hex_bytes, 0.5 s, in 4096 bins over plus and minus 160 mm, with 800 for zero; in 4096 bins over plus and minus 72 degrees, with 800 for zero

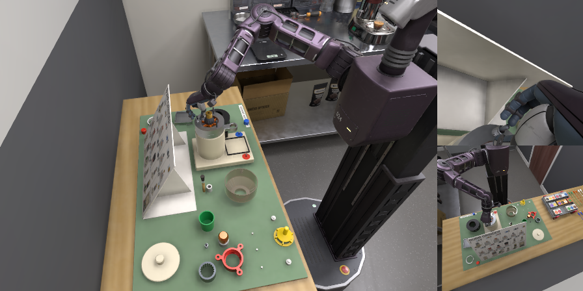R -93 635 746, 0 100 0, -94 0 35, 19, tips 13 23 105, 20 55 106, 5 55 106, -8 34 55, -18 33 50. Base. Camera 1665, -2 73 69, 100 2 0

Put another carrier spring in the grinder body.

7F77FE733800800800C35800800800800800800800800800800800800800800800800800800
